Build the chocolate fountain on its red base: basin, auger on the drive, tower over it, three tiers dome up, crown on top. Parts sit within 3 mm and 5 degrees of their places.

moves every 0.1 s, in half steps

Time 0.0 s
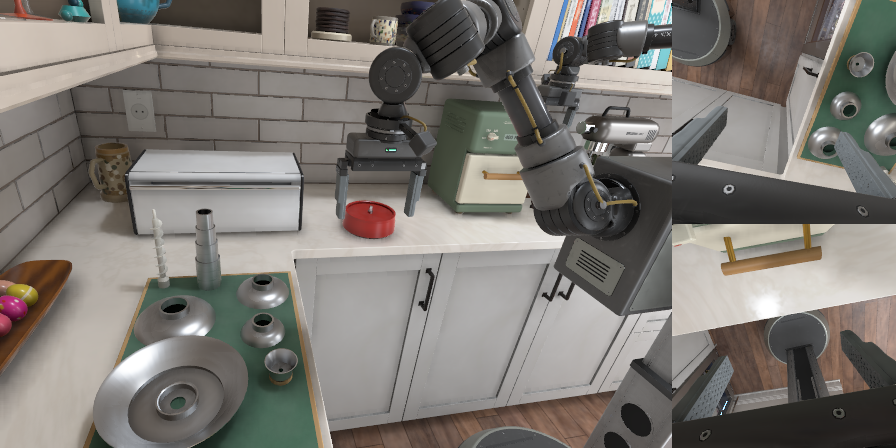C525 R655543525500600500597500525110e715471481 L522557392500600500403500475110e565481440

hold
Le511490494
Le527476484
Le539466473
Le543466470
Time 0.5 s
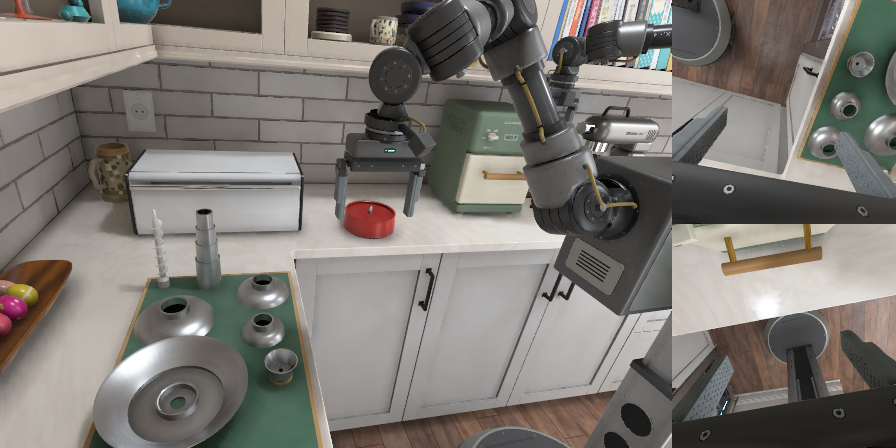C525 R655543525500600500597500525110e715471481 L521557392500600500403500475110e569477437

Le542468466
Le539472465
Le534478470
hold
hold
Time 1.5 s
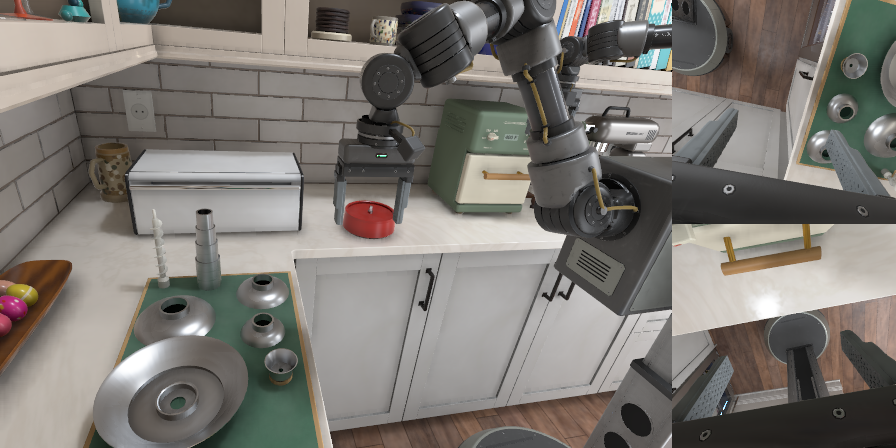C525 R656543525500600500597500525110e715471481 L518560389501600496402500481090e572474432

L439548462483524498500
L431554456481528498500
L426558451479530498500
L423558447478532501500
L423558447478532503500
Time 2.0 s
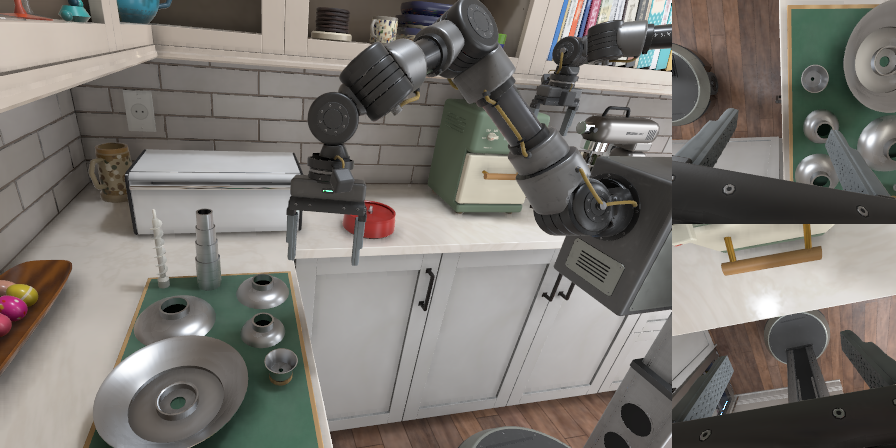C525 R655543525500600500597500525110e715471481 L499574377499598479400501506090e553489433

L421556450479532505500
L421556450479532505500
L420558450477532507500
L420558450477530507500
L420556450479530509500
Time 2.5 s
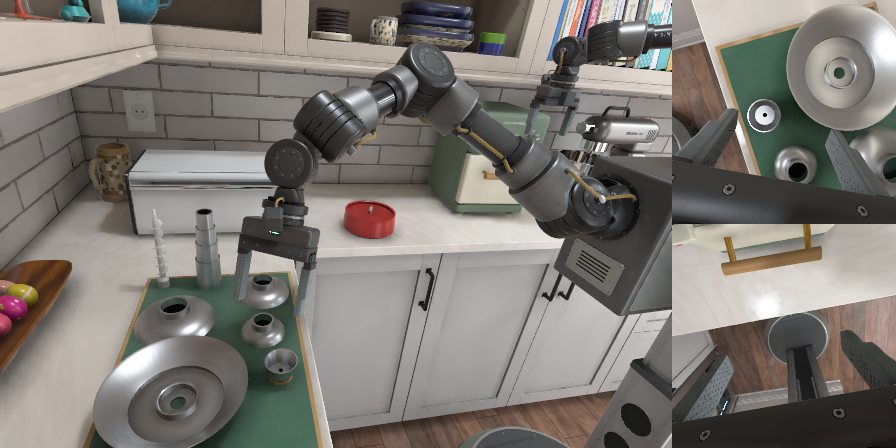C525 R655543525500600500597500525110e715471481 L479589365488592463405501532090e538507432

L418556450480532511500
L418554452480532511500
L420554452480532513500
L422552453482530512500
L430546460484528512500
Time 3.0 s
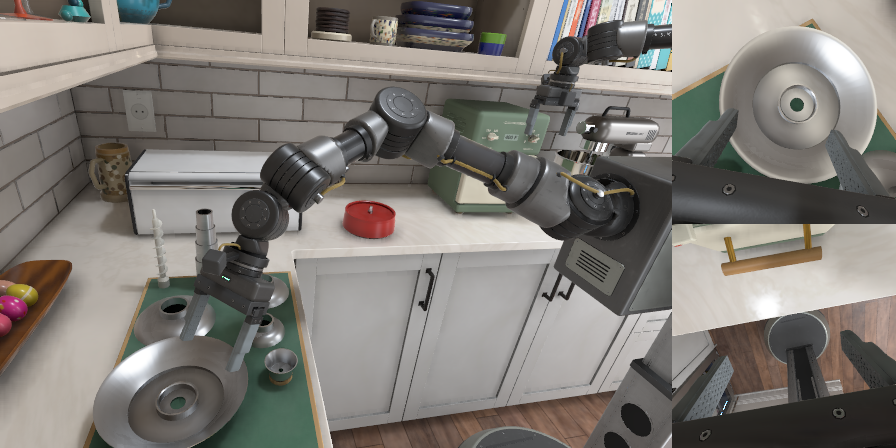C525 R655543525500600500597500525110e715471481 L459603353470584454417501556090e528526426

L440538468486524511500
L456526477490518510500
L472516486493512508500
L487506495
hold
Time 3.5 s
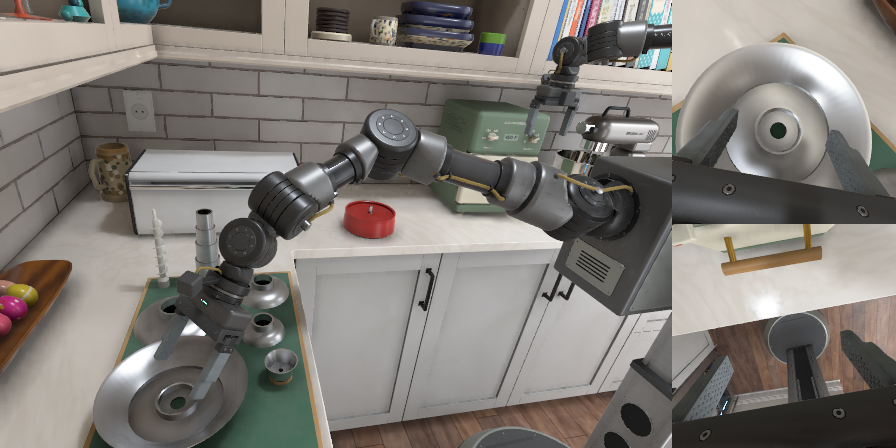C525 R655543525500600500597500525110e715471481 L451608349460579453424501565090e525535421

hold
hold
L497508495500500500490
L495520489
L495538485
L495546489
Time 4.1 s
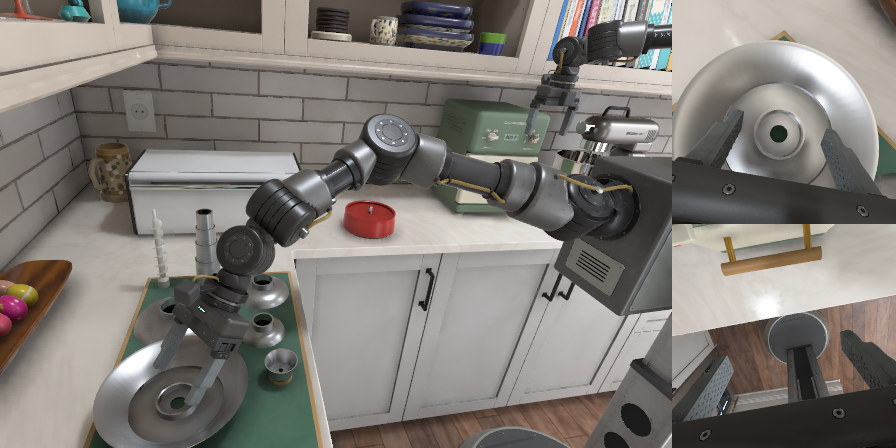C525 R655543525500600500597500525110e715471481 L450612347460579453424501565080e525537418

L499542494
L500528498
L500514500
hold
hold
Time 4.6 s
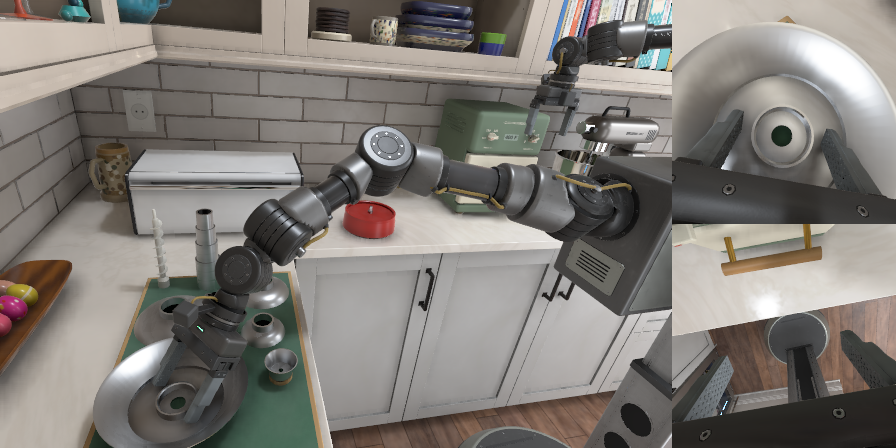C525 R655543525500600500597500525110e715471481 L450619346460579453424500565080e524541416

hold
L502498500500500500460
L502498500500500500460
L500498500500500500460
L500500500500500500460
L500500500500500500460
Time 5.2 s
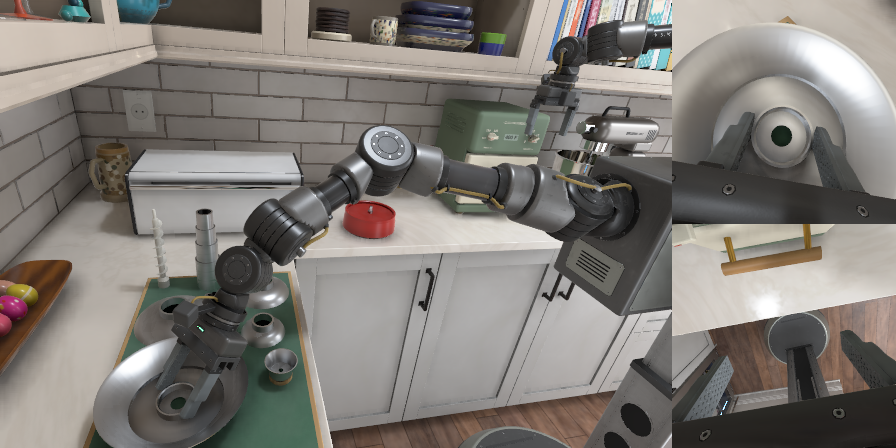C525 R655543525500600500597500525110e715471481 L450619346460579453424501565059e524541416

L502500500500500500490
L502500500500500500490
L500500500500500500490
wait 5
L500488500
L502474502
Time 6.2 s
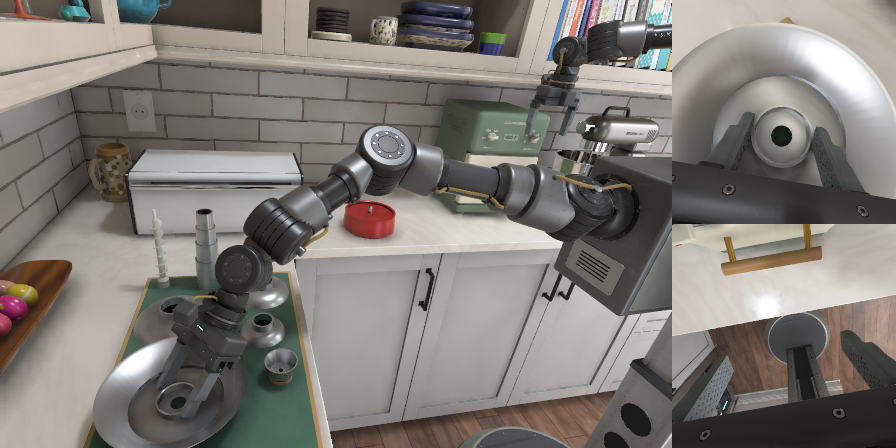C525 R655543525500600500597500525110e715471481 L450618346460579453424501565059e524541416

L504446507500502502500
L511426520500506502500
L524428554500518500500
L539446584500528500500
L547470602498536500500
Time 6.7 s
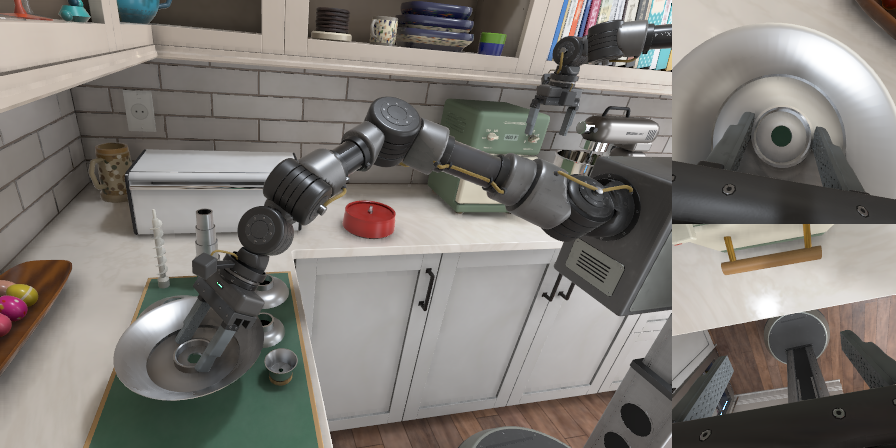C525 R655543525500600500597500525110e715471481 L455604358453579460435499576059e527530428

L551486610498538498500
L551494612500538498500
L551494610502538498500
L553494609500538500500e537466566
L553494611500538500500
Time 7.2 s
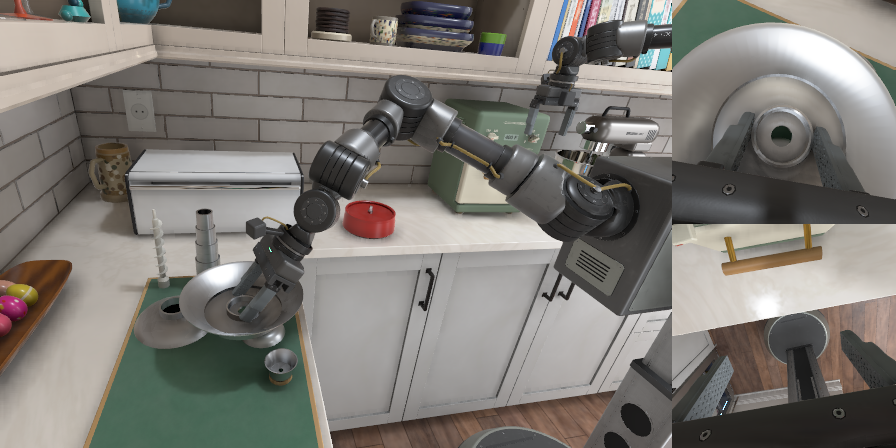C525 R655543525500600500597500525110e715471481 L468602386442578477463500593059e536522449

L553494613500538500500
L553494613500540498500
L553494613500540498500
L556494615502540500500
L555494613502538500500
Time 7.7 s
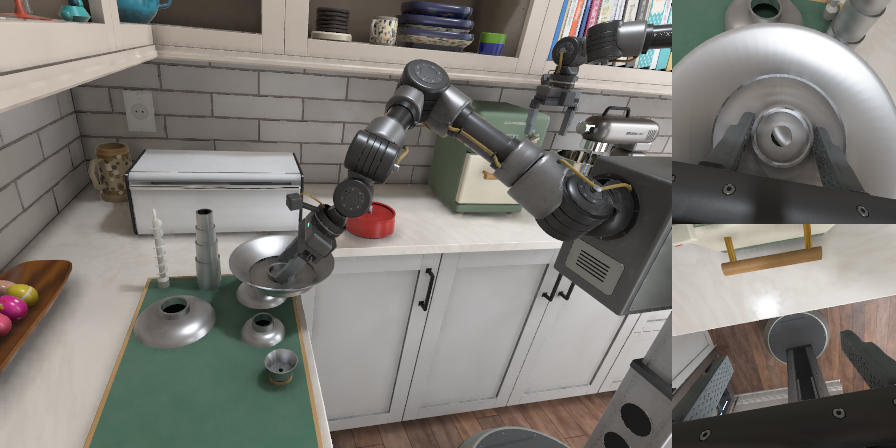C525 R655543525500600500597500525110e715471481 L481601414438579497496500600059e547515463

L555494613502540500500
L556494615500540498500e546472531
L555494613500540498500e548470533
L556494615500540500500e550472532
L557492612500538500500
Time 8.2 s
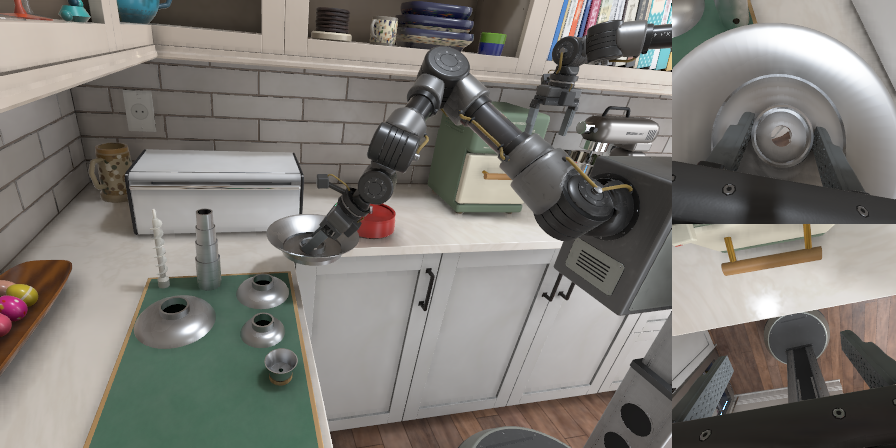C525 R655543525500600500597500525110e715471481 L495600442441579518530501595059e559508472

L558494614502538500500
L560494614502540500500
L557494612502540500500
L557492610500540500500
L559492610500538498500e557488528
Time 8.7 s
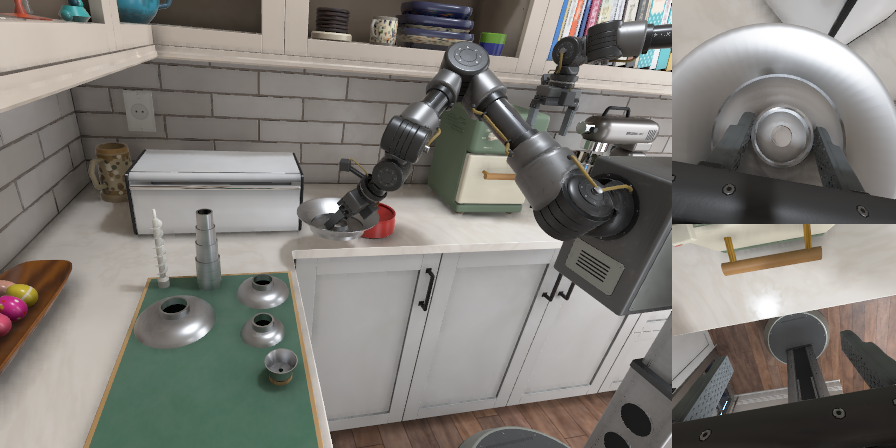C525 R655543525500600500597500525110e715471481 L509598471451579537560500580059e572504481

L559492610500538500500e557490526
L559490610500538500500
L558492608500540500500
L560492608502540500500
L558492606502538500500
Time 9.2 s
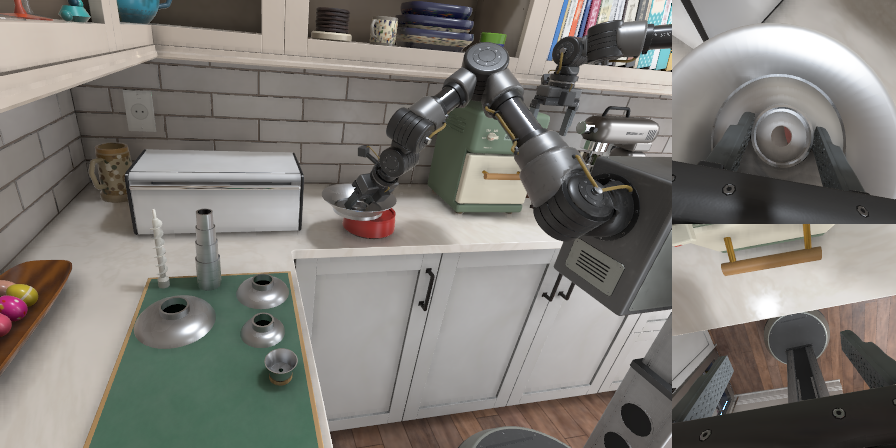C525 R655543525500600500597500525110e715471481 L524597498466579551583500555059e586504488

L558492606502538500500
L557494602500536500500
L548508580500528500500e526512517
L533520556502520500500
L516524527502512500500
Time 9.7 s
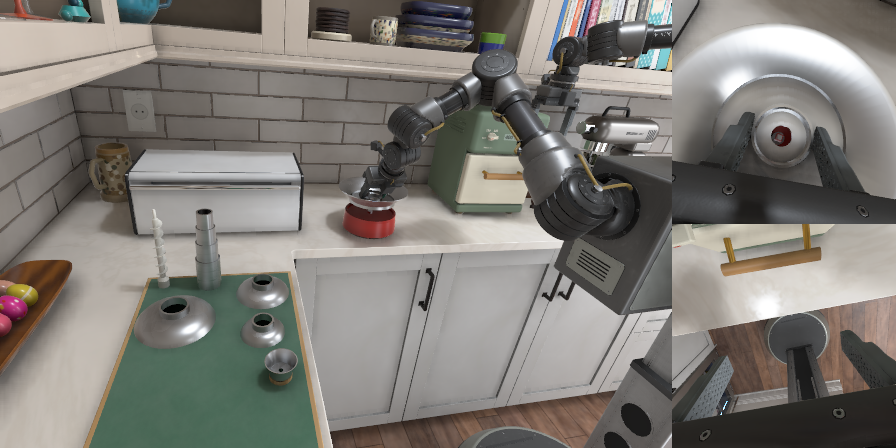C525 R656543525500600500597500525110e715471481 L536599519480579558595500533059e595507493

L504520509
L500510498
L502502498
hold
hold
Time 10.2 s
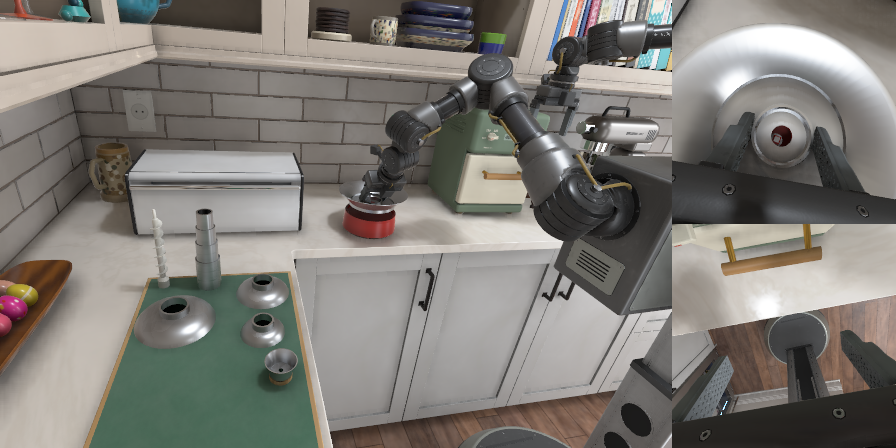C525 R655543525500600500597500525110e715471481 L536601519481579558595500532059e594509494

hold
L499500496
L498500492
L498502492
L499506494
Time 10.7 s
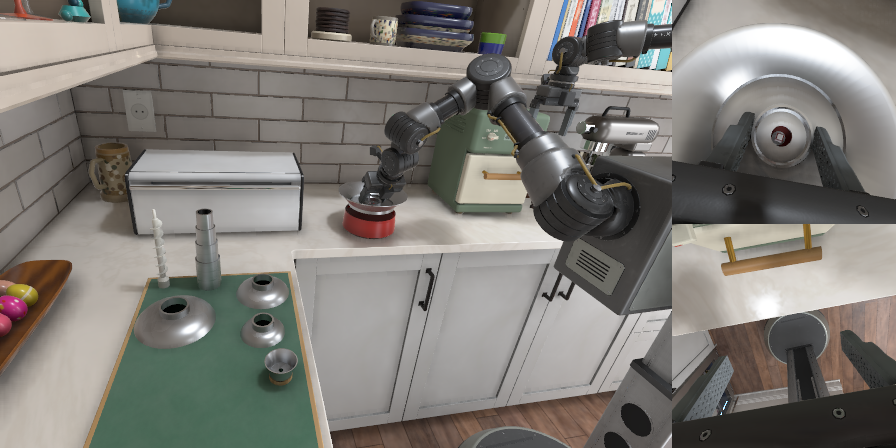C525 R655543525500600500597500525110e715471481 L535602518481579558595500532059e593509494

L502508498
L502510500
L502510500
L500510498
L500508498
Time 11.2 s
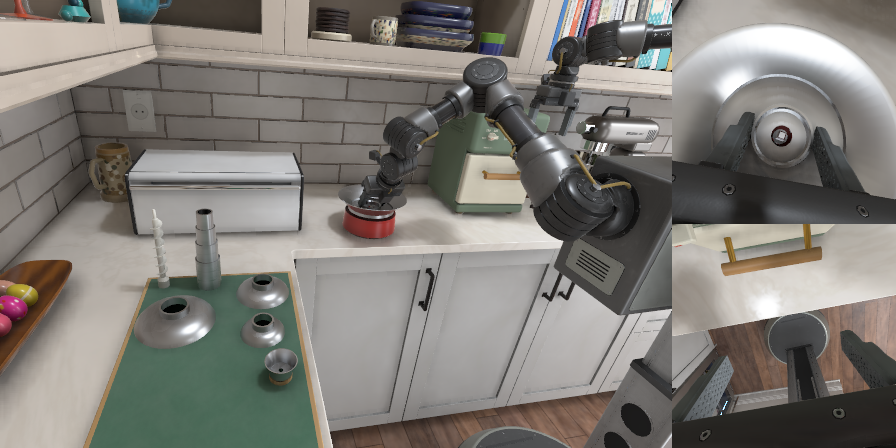C525 R655543525500600500597500525110e715471481 L535605518481579558595500532059e592512495

L502508500
L502508500
L502510500
L500510498
L500510498
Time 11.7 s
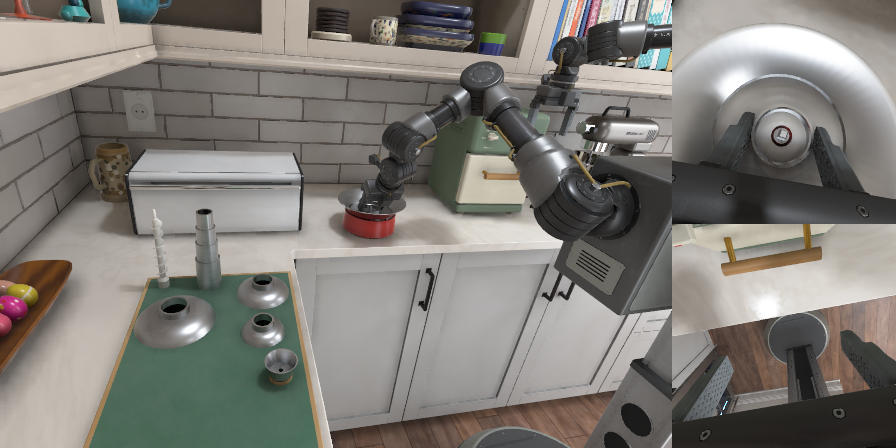C525 R655543525500600500597500525110e715471481 L535608518481579558595500532059e591514496

L500506498
hold
L502498500500500500500
hold
hold
hold
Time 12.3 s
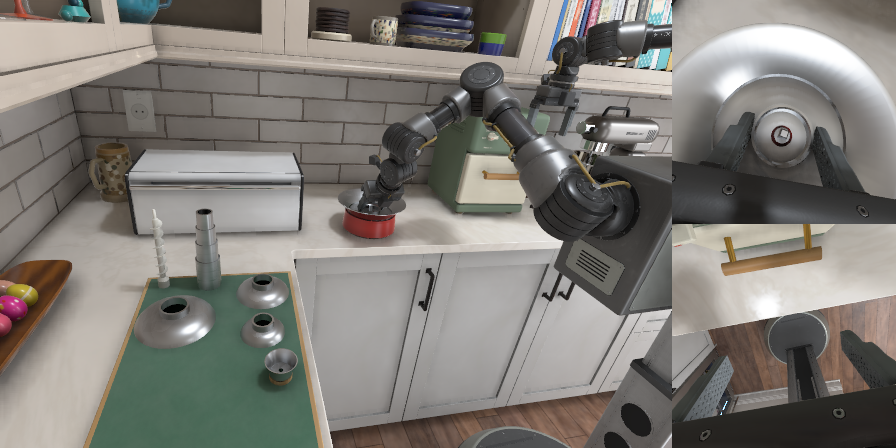C525 R655543525500600500597500525110e715471481 L535608518480579558595501532059e591514496

hold
hold
L500500500500500498519
hold
hold
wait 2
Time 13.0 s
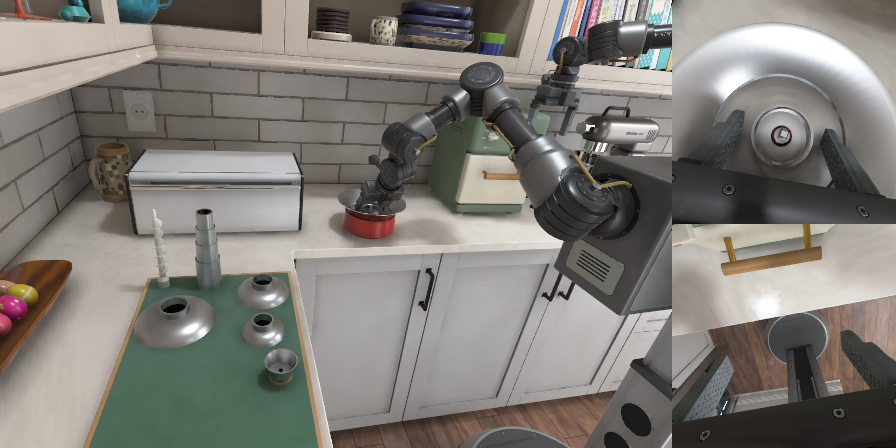C525 R655543525500600500597500525110e715471481 L535609518481579558595500532078e591514496

hold
hold
Le491478486
Le479456468
Le468446456
Le465448452
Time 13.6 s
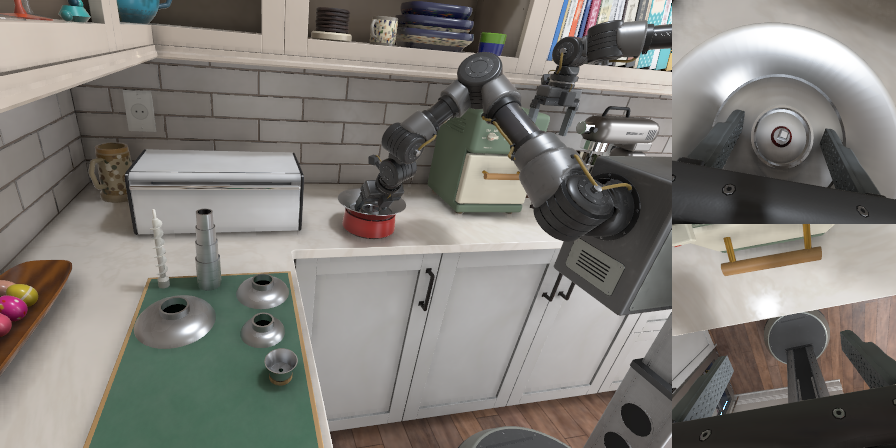C525 R655543525500600500597500525110e715471481 L535609518481579558595500532078e587508491

L502498500e468458458
Le485476477
hold
hold
hold
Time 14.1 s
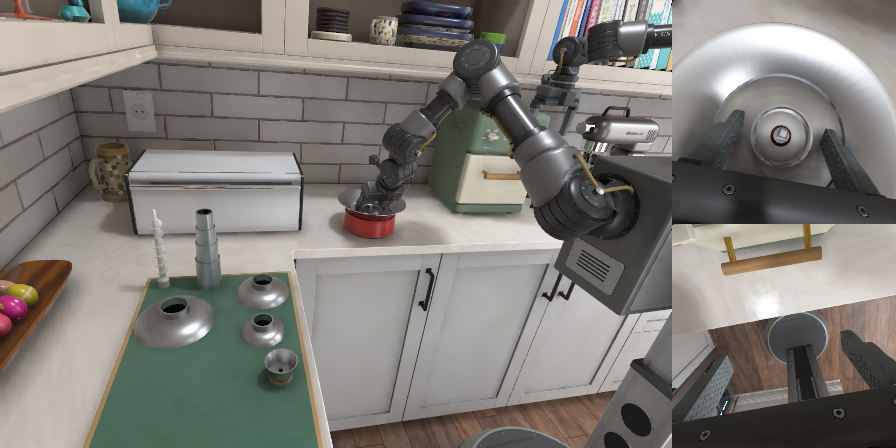C525 R655543525500600500597500525110e715471481 L535608518481579558595500532078e583502486

hold
L500488498
L500472498e521490502
L498446498e534478499
L492428493500498500500
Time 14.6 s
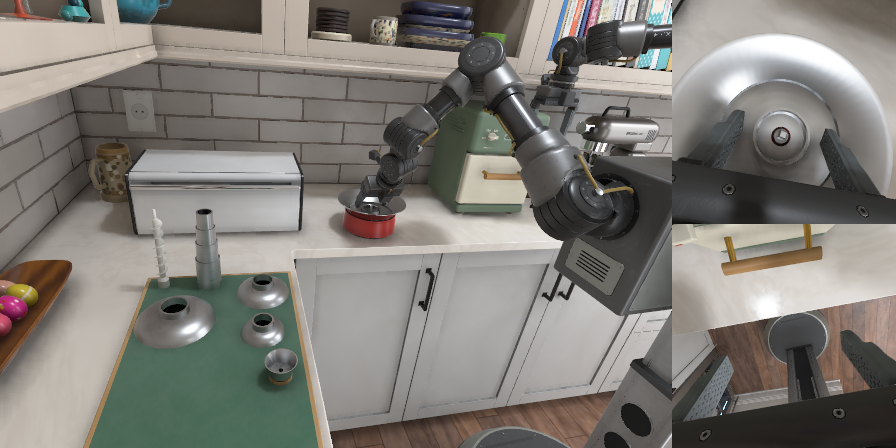C525 R655543525500600500597500525110e715471481 L535603518481579558595500532078e586500485

L468422474500490500500
L440430452500484500500
L418442436502480502500
L409452432502478502500
L409458430502478500500e458476450
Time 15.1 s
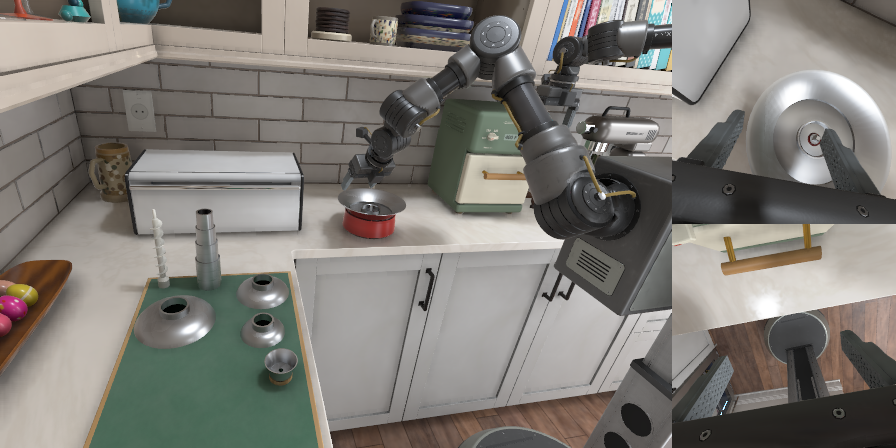C525 R655543525500600500597500525110e715471481 L520587506473578556590500544078e584491475

L411456431500478500500e460478449
L413456429500476502500e463482451
L411458429500476502500
L408462426500476502500
L406468426500476502500
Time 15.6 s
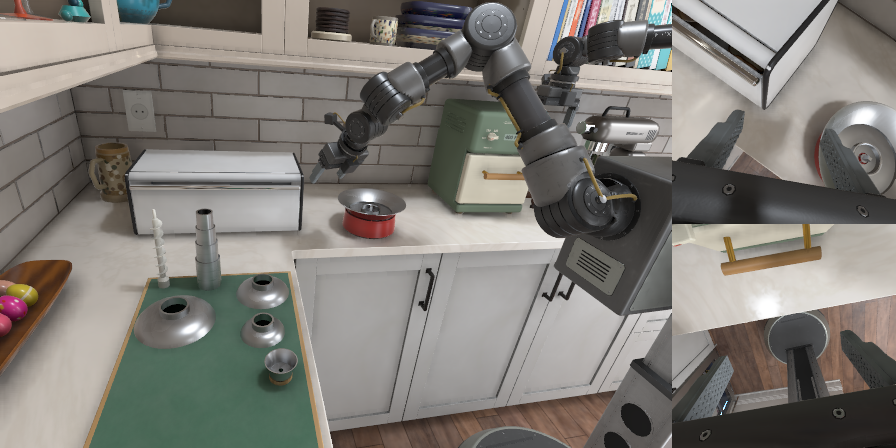C525 R656543525500600500597500525110e715471481 L497576488462578550579500561078e574487463

L406476426502476502500
L406480426502476502500e451506453
L405484422500476502500e449510454
L405488422500476502500e450516458
L408492424500474502500e450520458
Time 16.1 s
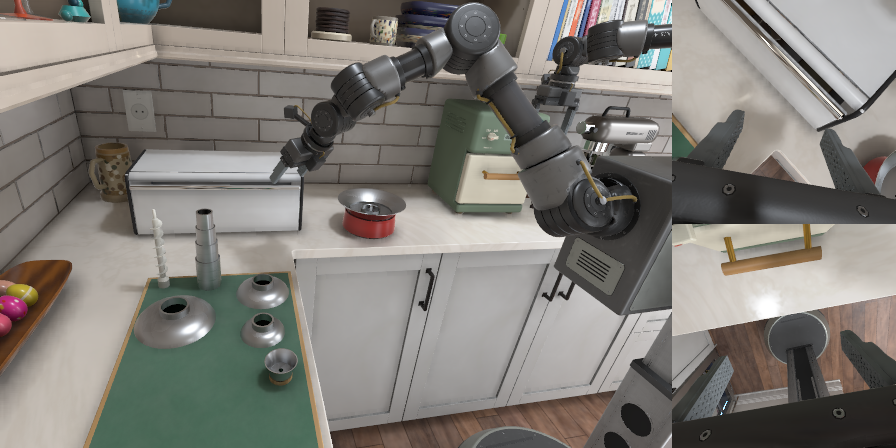C525 R655543525500600500597500525110e715471481 L473571469452577542565500576078e561489452

L406496424501474504500
L405500422501476504500
L407502422500476502500
L405506420500474502500
L405508422501474504500
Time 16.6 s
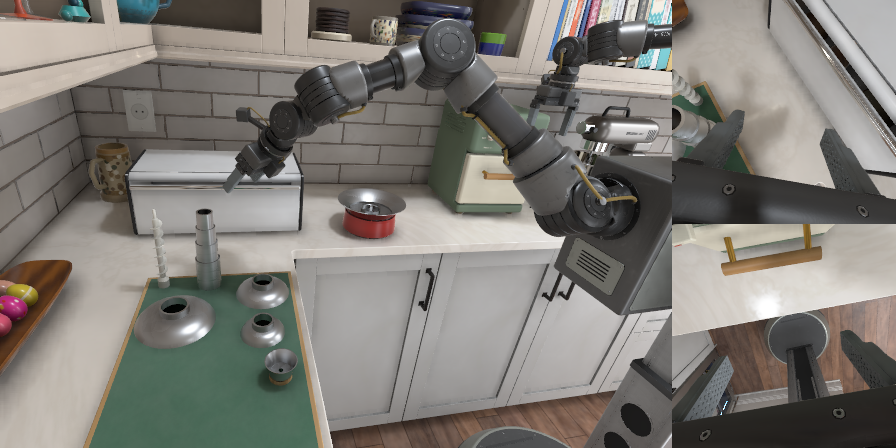C525 R655543525500600500597500525110e715471481 L449571450443576530547500588078e547497441

L405510422501476504500
L408512424500476502500
L408514424500476502500
L410516425501476504500
L418516432501478504500
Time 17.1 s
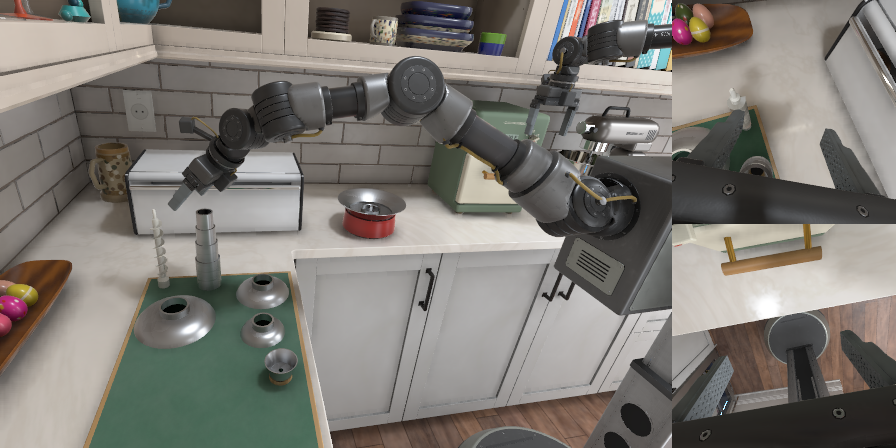C525 R655543525500600500597500525110e715471481 L426575430437575518527500596078e533514425

L430514442500482502500
L448510458498486502500
L467506472498490502500e483550469
L485500489e493522487
hold
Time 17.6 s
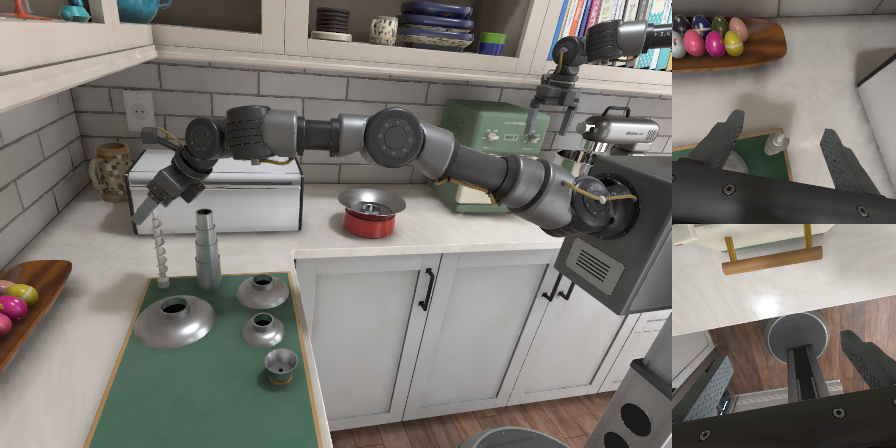C525 R655543525500600500597500525110e715471481 L414578421435575511517500599078e526530414

L500496500500500502500
L500498500
hold
L502506500500500500465
L504514499
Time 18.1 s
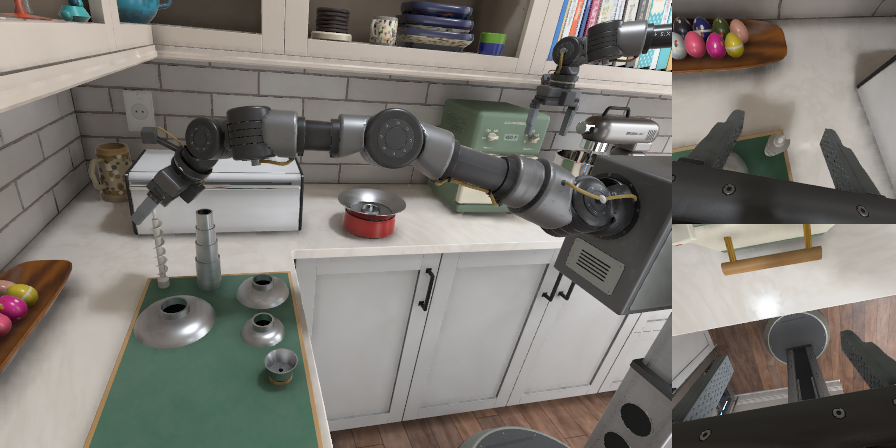C525 R655543525500600500597500525110e715471481 L414578421434575511516500599078e526530414

L504526499
L502540500
L502544500
L502534500
L502520500
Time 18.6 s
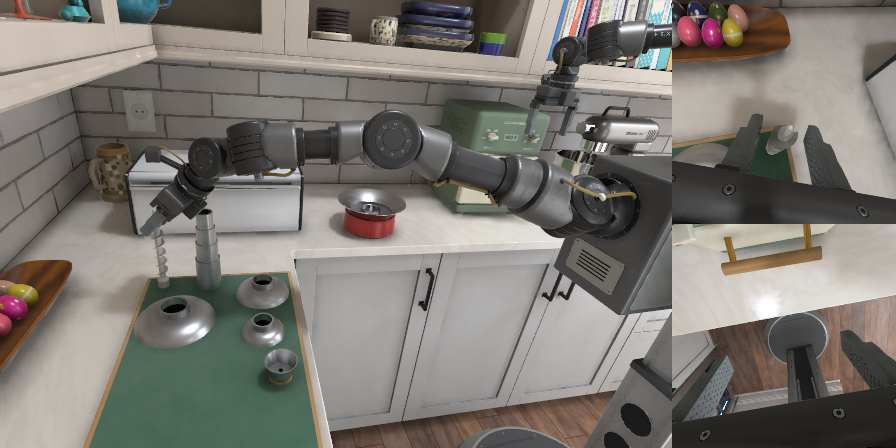C525 R655543525500600500597500525110e715471481 L414587420434575511516500599043e526532416

hold
L502500500
hold
hold
L500500500500500500460
L500500500500500500460
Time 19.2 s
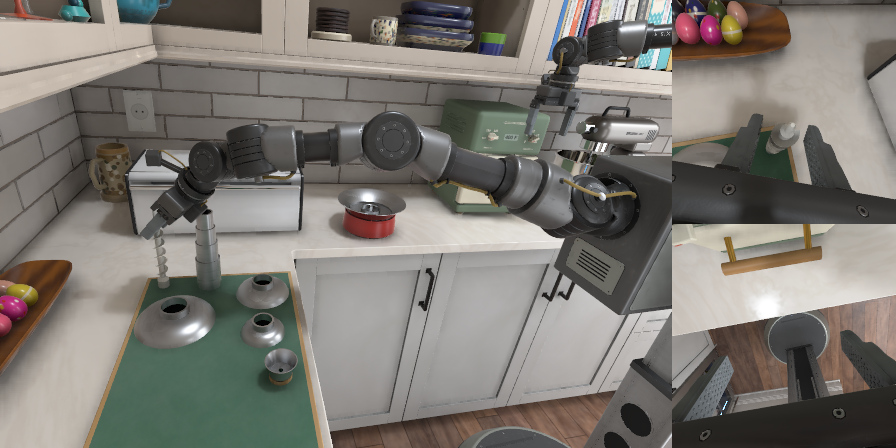C525 R655543525500600500597500525110e715471481 L414588420434574511516500599043e526533416

L500498500500500500460
L502498500500500500471
hold
hold
hold
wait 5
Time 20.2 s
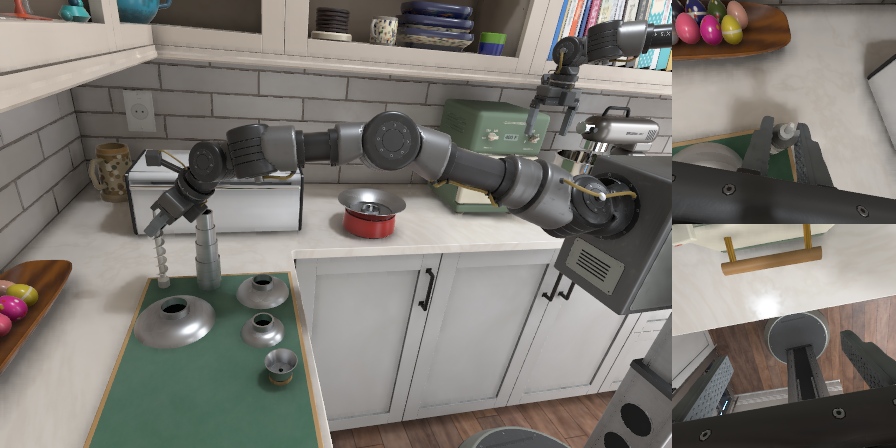C525 R655543525500600500597500525110e715471481 L415588420434575511516500599022e526533416

L500486502
L500474502
L502456502
L505444505500502500500
L517438523500508500500
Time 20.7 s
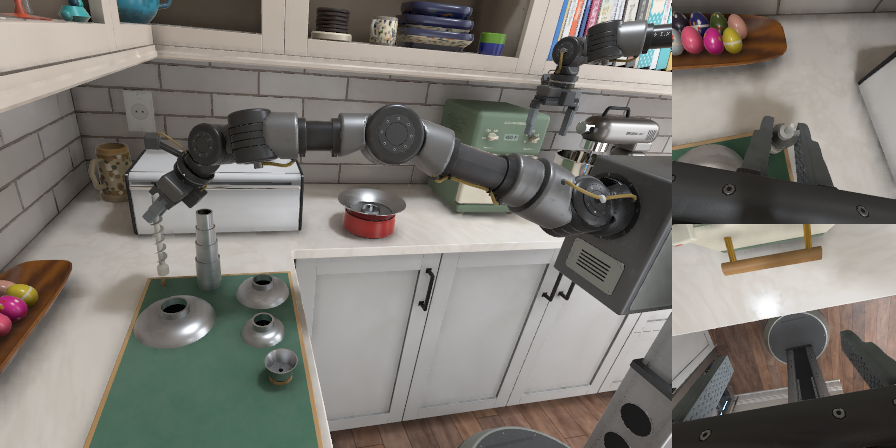C525 R655543525500600500597500525110e715471481 L415578421434575512518500598022e527529416

L534444544500516500500
L552454569500524500500
L566464586500530500500
L571470593500534500500
L571472593500534498500
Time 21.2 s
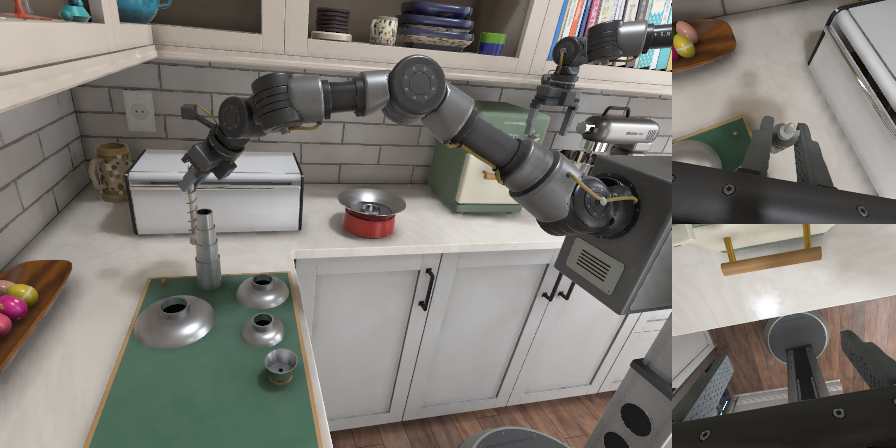C525 R655543525500600500597500525110e715471481 L429568440438574526540501592022e534511426

L571474593500534498500e536448535
L571474593500534498500
L573474591502534500500
L575474590502536500500
L579478589500536498500
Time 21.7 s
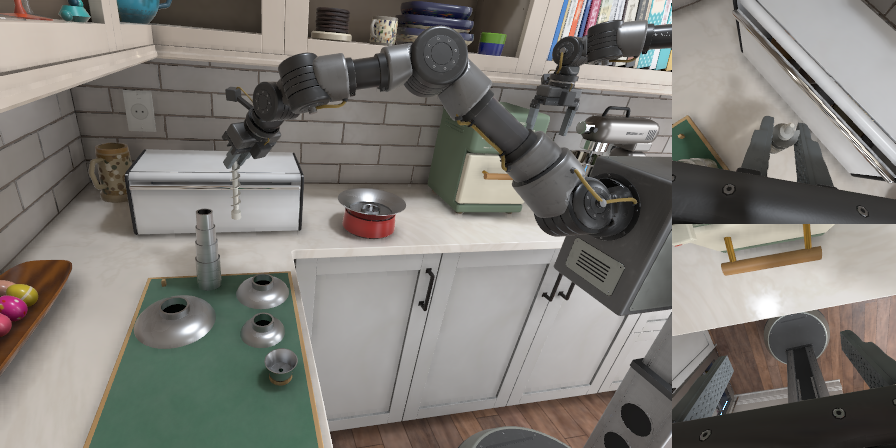C525 R655543525500600500597500525110e715471481 L448562463449574543565500576022e544499435

L580480587500536498500
L584482584500536500500
L589484581500536500500
L592486576500536498500
L594488574500536498500e536472523
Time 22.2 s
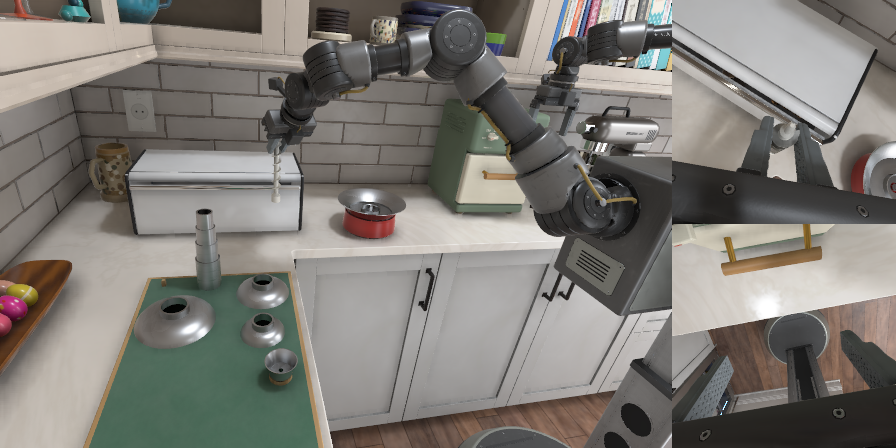C525 R655543525500600500597500525110e715471481 L469558483464575556585500553022e554492444

L597492569500536498500
L600494566500536500500
L601498562500534500500
L603500559500534498500
L606502557500536498500
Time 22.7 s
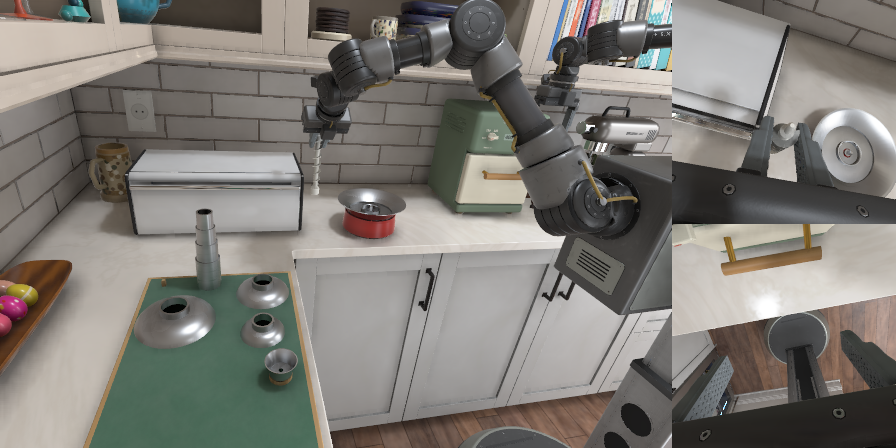C525 R655543525500600500597500525110e715471481 L495557499483575564597500525022e564486452

L606504553500536498500e538486522
L607504550502536500500
L609504550502536500500
L609504548500534498500e539486518
L607508548498534498500e537484508
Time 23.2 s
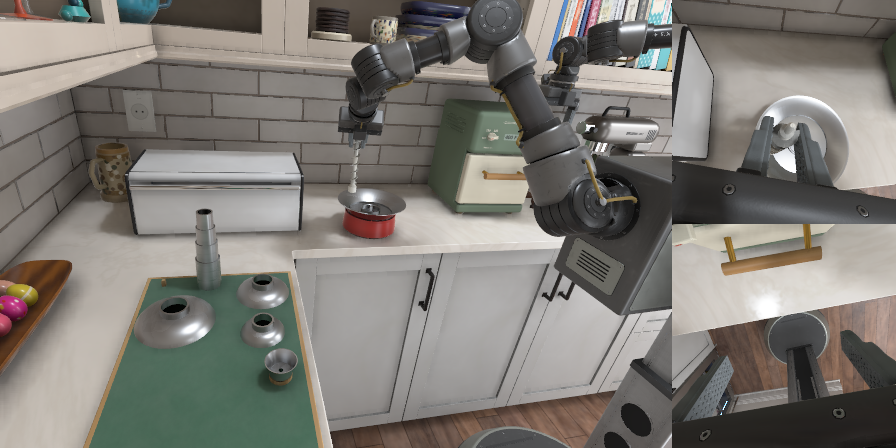C525 R655543525500600500597500525110e715471481 L522559512503574567600500495022e574483459

L598514544500532500500e529490512
L584526537500528500500
L552540523
L523550509500506498500
L504542501
